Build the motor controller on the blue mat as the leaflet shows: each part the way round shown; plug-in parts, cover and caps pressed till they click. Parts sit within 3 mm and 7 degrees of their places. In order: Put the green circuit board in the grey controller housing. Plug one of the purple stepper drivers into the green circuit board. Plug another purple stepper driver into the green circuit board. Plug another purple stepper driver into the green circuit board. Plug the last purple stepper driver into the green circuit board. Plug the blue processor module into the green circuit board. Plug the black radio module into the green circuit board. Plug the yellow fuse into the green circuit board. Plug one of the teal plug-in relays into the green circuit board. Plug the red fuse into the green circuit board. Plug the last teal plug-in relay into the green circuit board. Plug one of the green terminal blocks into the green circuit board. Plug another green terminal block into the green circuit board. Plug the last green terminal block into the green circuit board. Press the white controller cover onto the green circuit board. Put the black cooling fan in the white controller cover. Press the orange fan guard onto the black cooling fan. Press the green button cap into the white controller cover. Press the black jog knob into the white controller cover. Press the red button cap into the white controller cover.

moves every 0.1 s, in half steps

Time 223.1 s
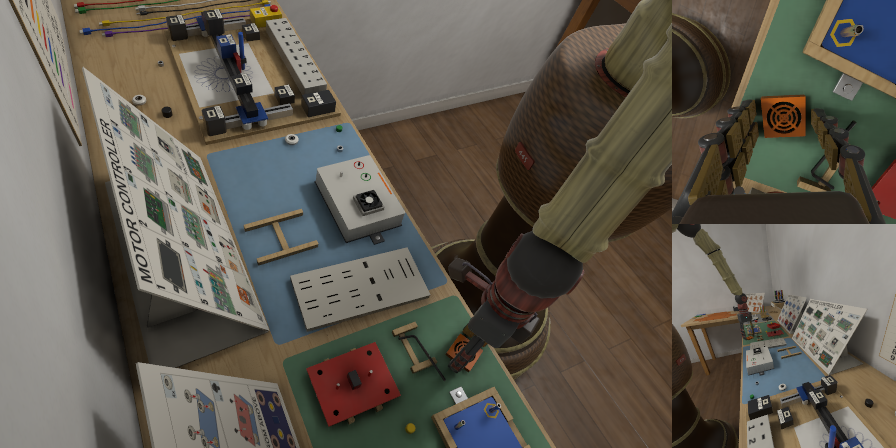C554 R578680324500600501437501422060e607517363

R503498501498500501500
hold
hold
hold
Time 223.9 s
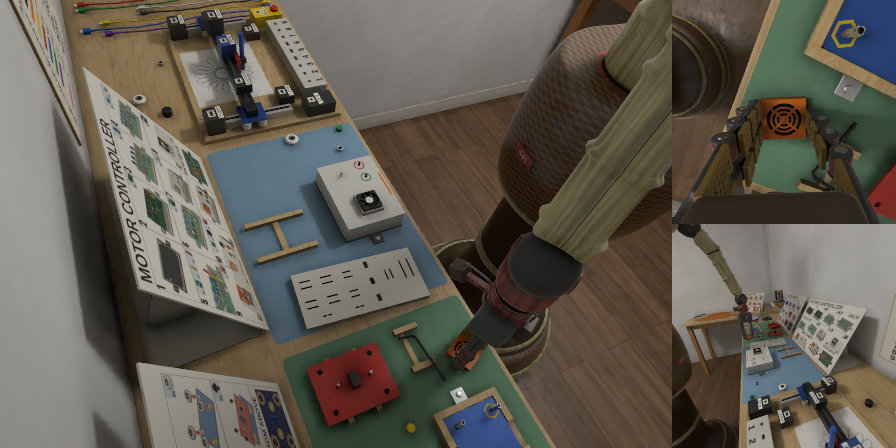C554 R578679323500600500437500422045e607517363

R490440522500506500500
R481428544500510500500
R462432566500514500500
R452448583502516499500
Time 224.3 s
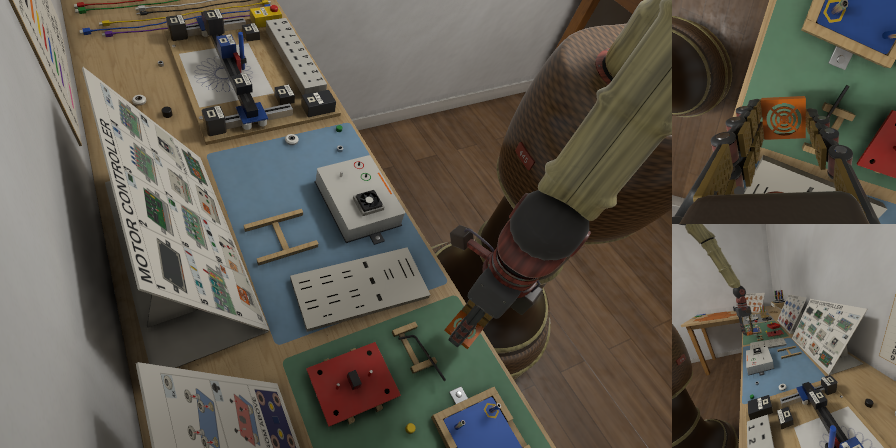C554 R574666331500600499432499426045e607506372

R447468592502518499500
R445480596502520499500
R445490597502522499500
R446494599501522502500
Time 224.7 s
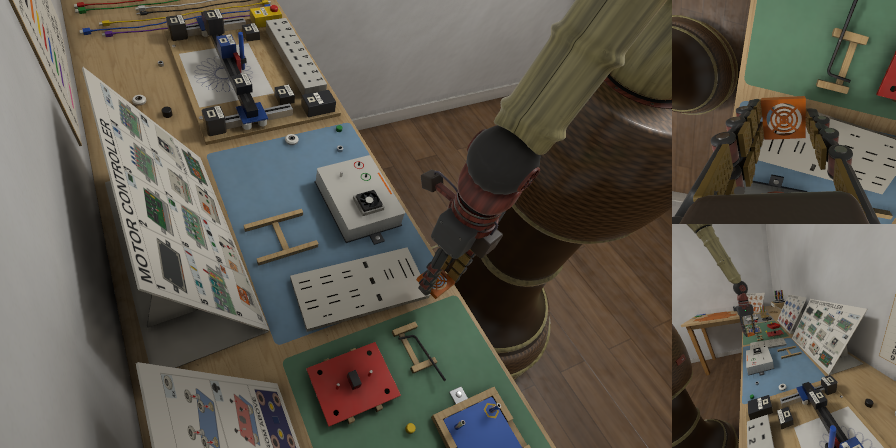C554 R562662350501600500423500436045e601501384

R446496599501520502500
R444496598501520502500
R444498598503520501500
R445498597503520501500
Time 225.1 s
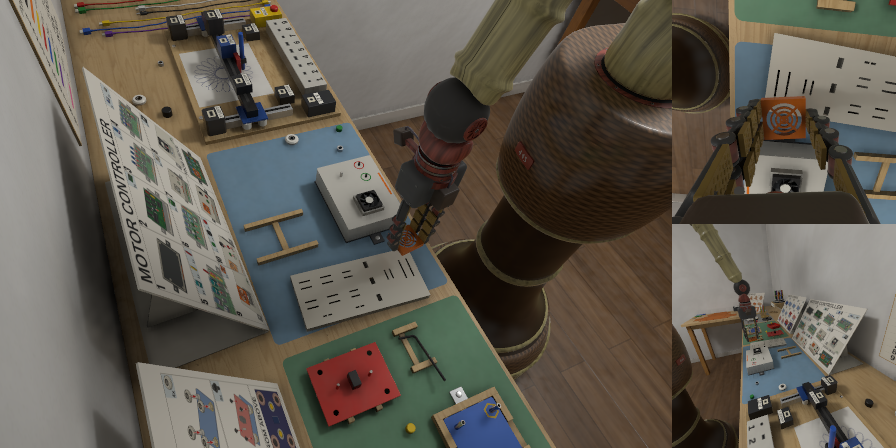C554 R551662370500600499414500448045e593500396

R448498594501516502500
R453498585501514502500
R461498573501512502500
R469500558503508501500
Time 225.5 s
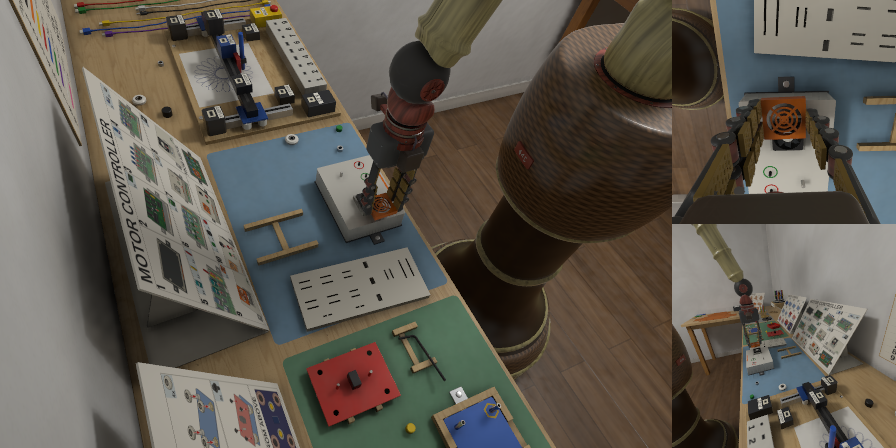C554 R541662387500600499409500458045e588501407

R480506538
R488510521500502500500
R495508509
hold
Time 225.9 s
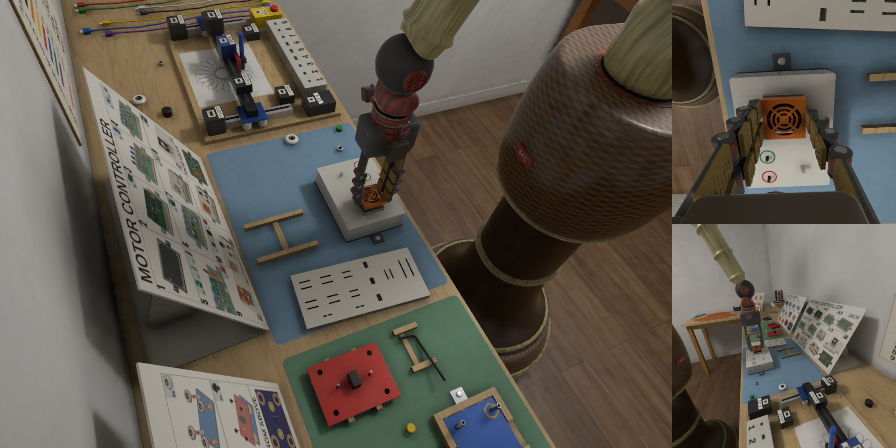C554 R538664392500600499408500460045e585503409

R503496501501500502500
R503496503
hold
hold
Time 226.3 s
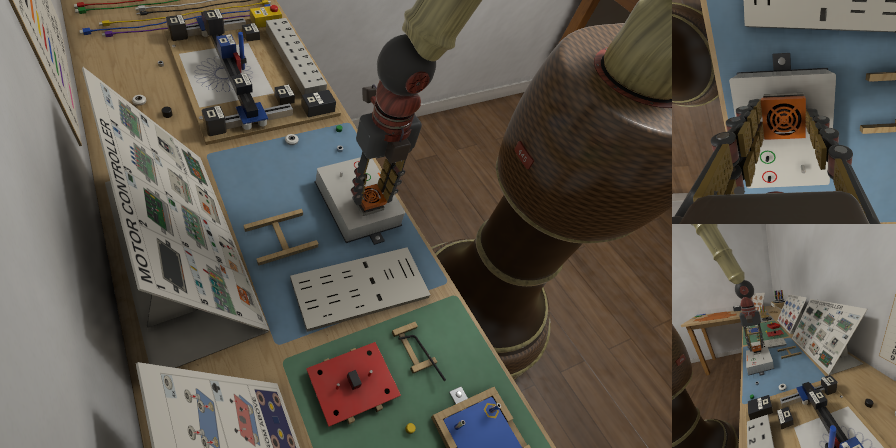C554 R538664392500600500409500460045e585502409

hold
R501500502
R502502504500498500500
R502504504
R502502504
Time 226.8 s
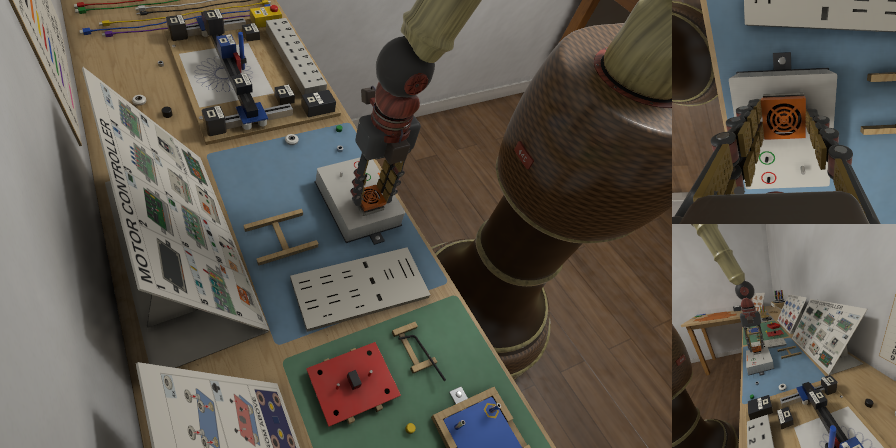C554 R538665392500600500409500459045e585503409

R502504504
R503506503
R503510503
R506514504
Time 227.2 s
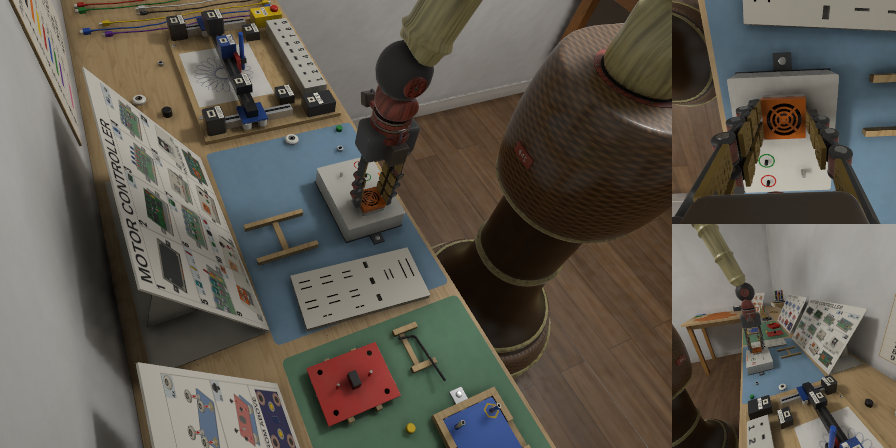C554 R538666392500600500409500459045e584504409

R507520506
R509526505
R511532506
R512538508
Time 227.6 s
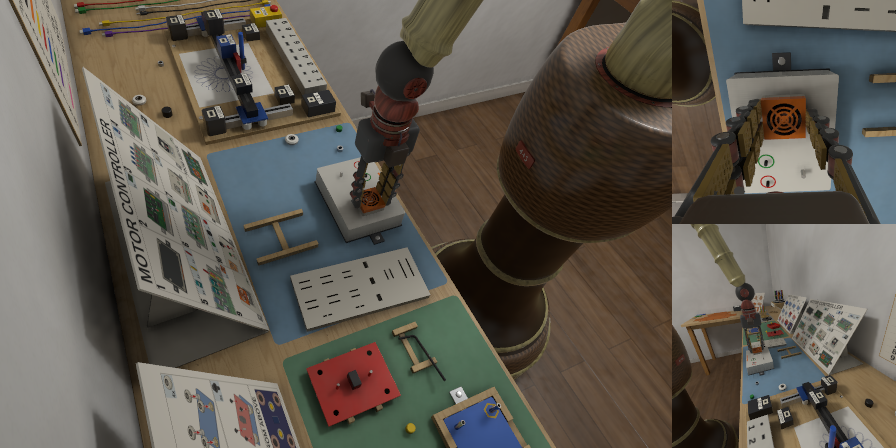C554 R538667392500600500409500459045e583505409

hold
hold
R510530507
R507520506
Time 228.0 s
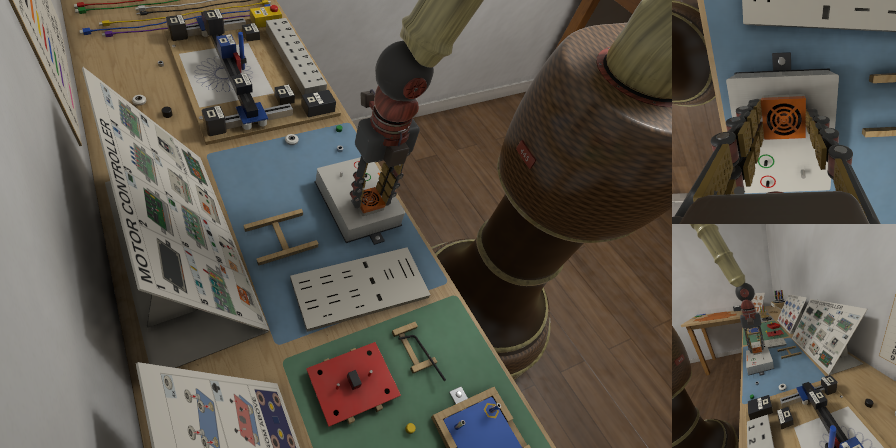C554 R538667392500600500409500459045e583505408

R506510504
R503500503
R503496503
R502494504
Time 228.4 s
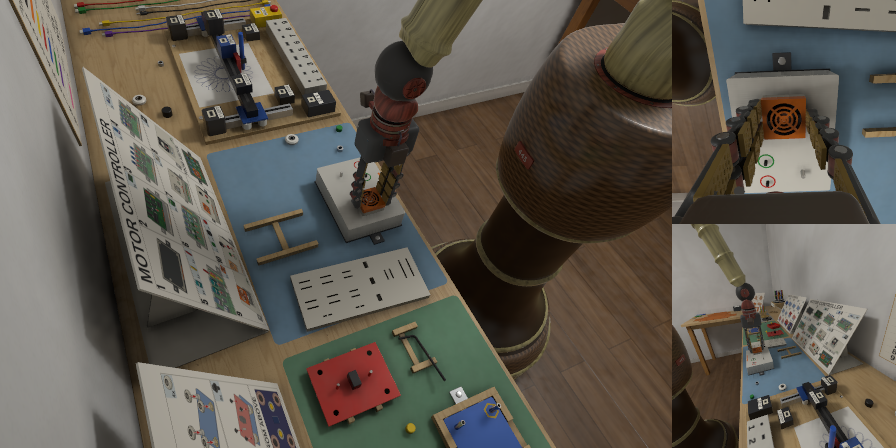C554 R538667392500600500409500459045e584505409

hold
hold
R502492504500500500510
R502492504500500500509
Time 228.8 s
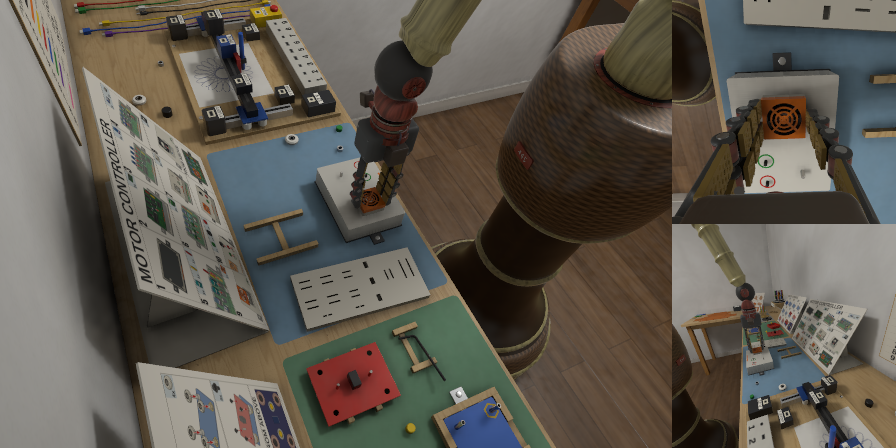C554 R538667392500600500409500458045e584504409

hold
hold
R503498501
hold
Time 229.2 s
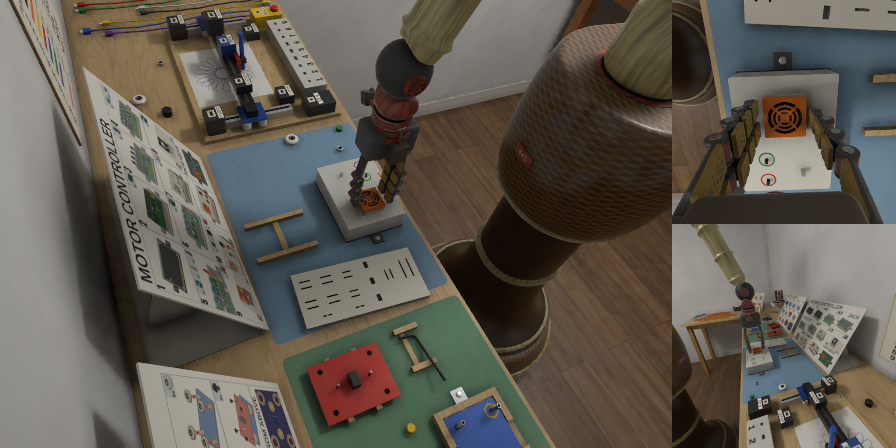C554 R538666392500600500409500458054e584504409

hold
hold
hold
hold
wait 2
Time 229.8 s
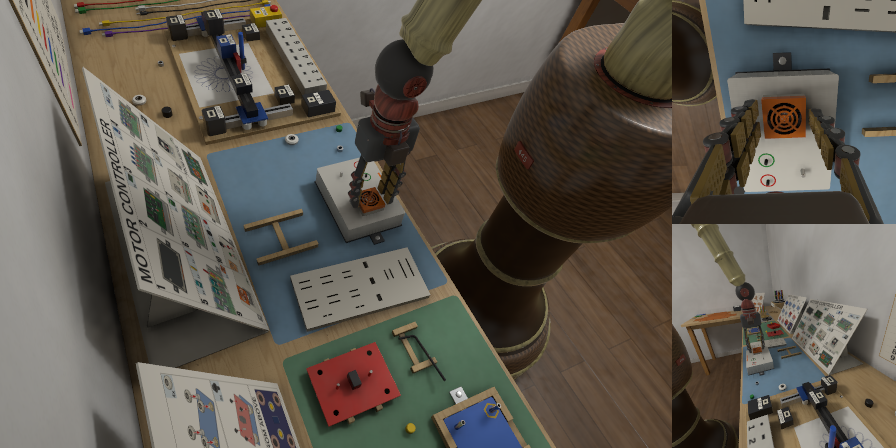C554 R538666392500600500409500458054e584504409

R499484512500502500500
R497472528
R489472562498508501500
R483484593500514500471
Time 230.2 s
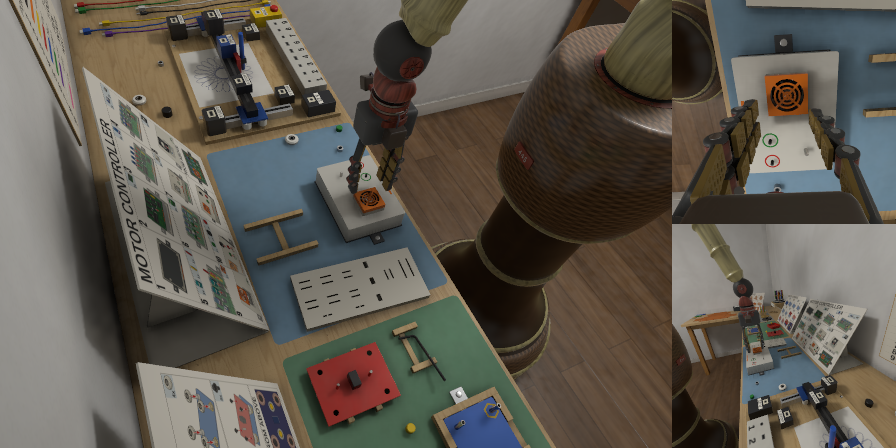C554 R536662400500600500407500462054e585501413

R477494614500518500500
R475498615500520500500
R475498615500522500500
R477498614503524501500
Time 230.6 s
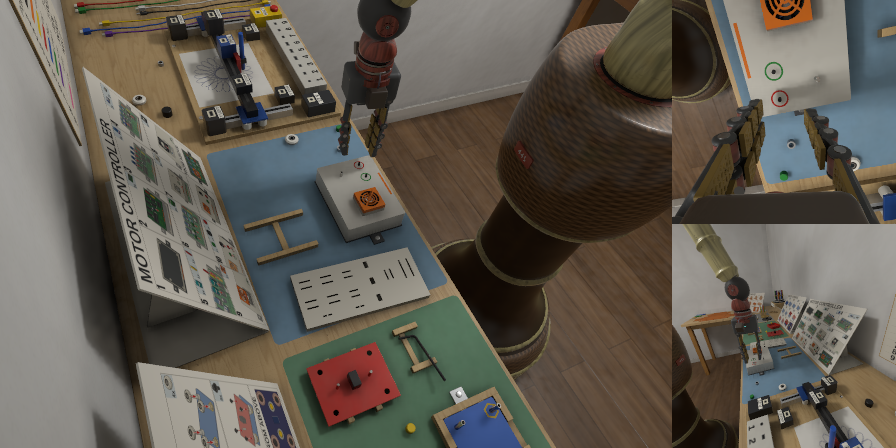C554 R531662424500600499403500476040e582501427

R478500616503522501500
R481506612502522499500
R480518606502520499500
R481530594503518501500
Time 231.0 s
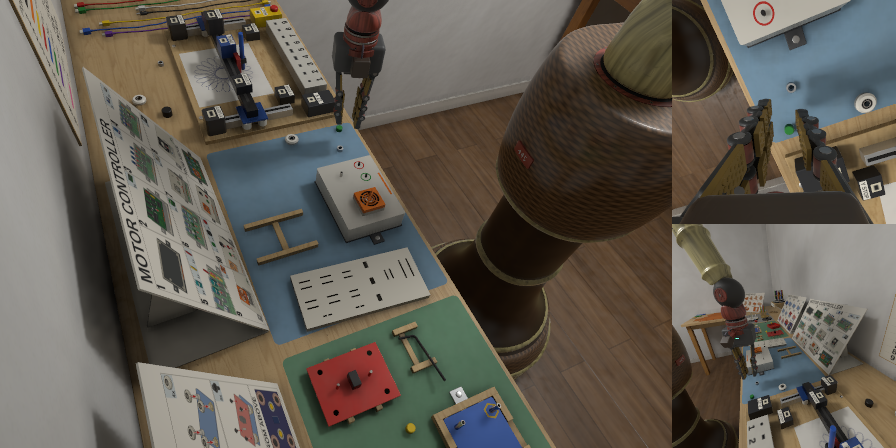C554 R527665446501600499400500491025e579504441

R488540569503514501500
R493544543503510501500
R499540518503506501500
R502530504
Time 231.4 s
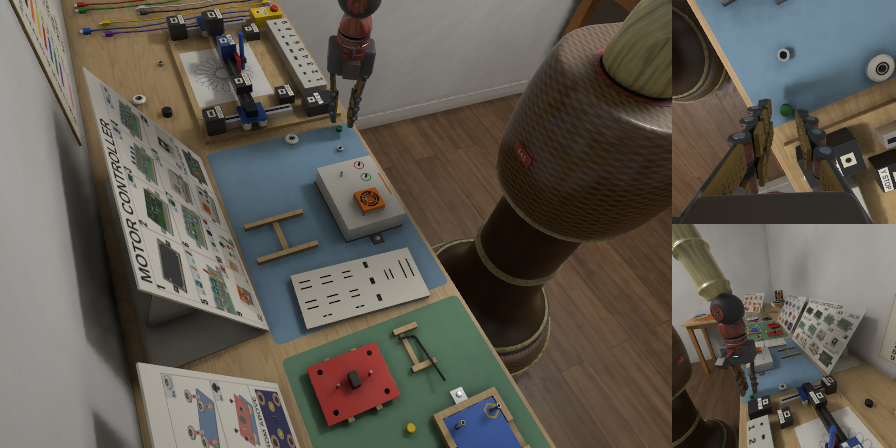C554 R525674454501600500400501497025e575512448

R502512499
R502502499
hold
hold
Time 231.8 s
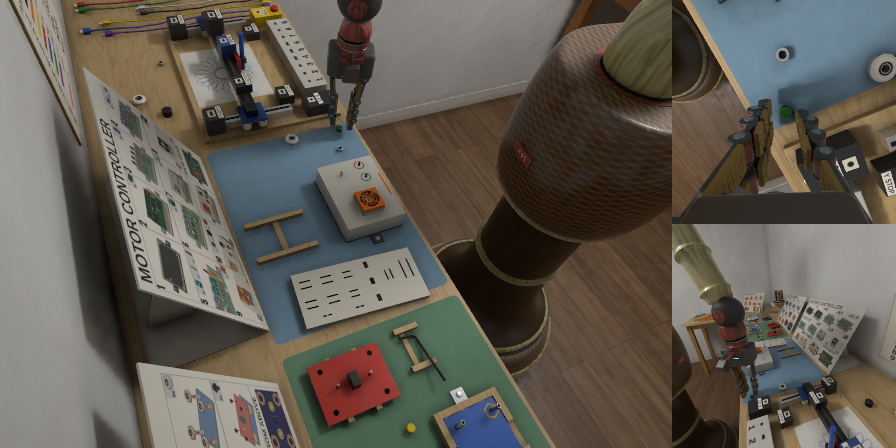C554 R525675454500600500400500497025e574513448

hold
hold
R504496494
hold
hold
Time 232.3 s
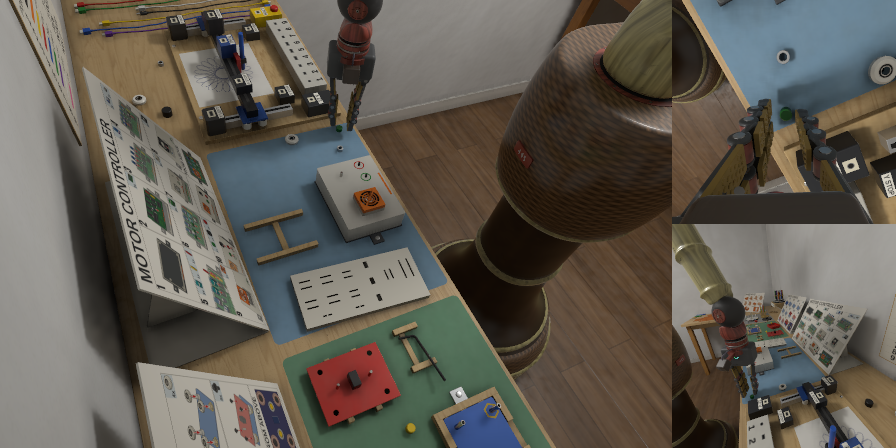C554 R525675454500600500400500497025e574513447

hold
R499506503
R497514503
R499520503
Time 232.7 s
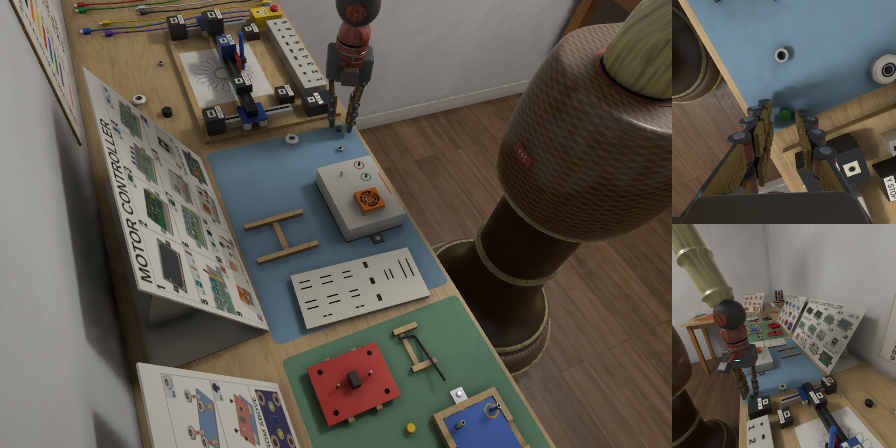C554 R525677454500600500400500497025e573515448

R500518500500500500482
R502512499
hold
hold
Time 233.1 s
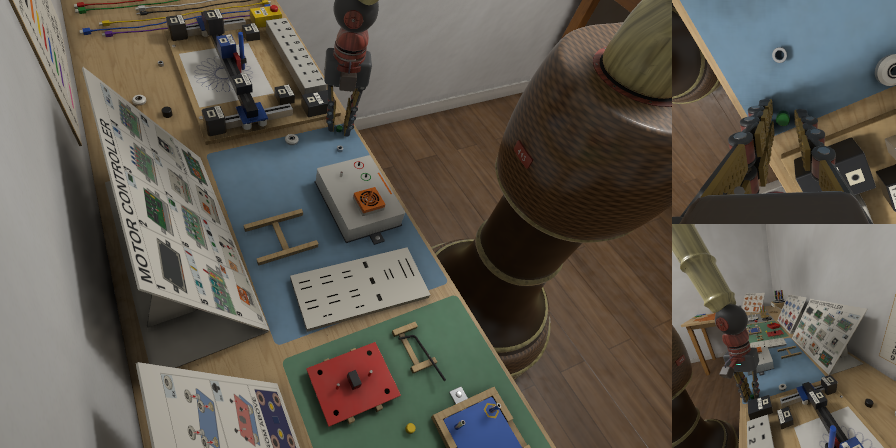C554 R524680454500600500400500497021e571517448

R504496498
hold
hold
hold
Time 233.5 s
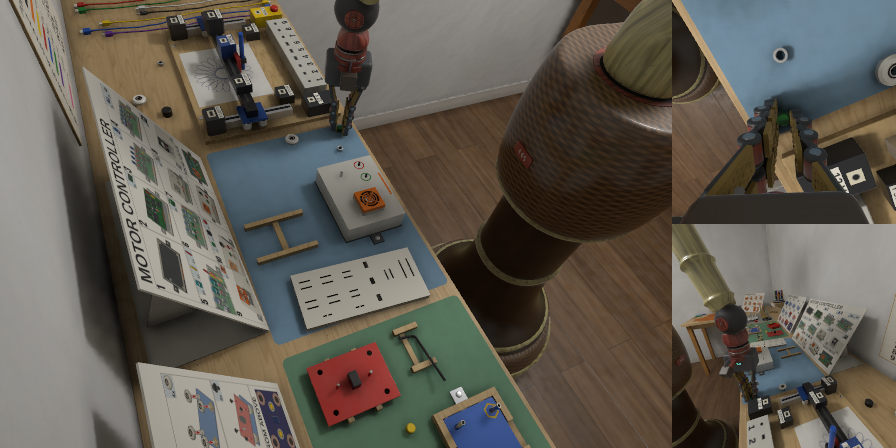C554 R524680454500600500400500497013e571517448

hold
R504482498
R504464494500498500500
R507440477500492500500
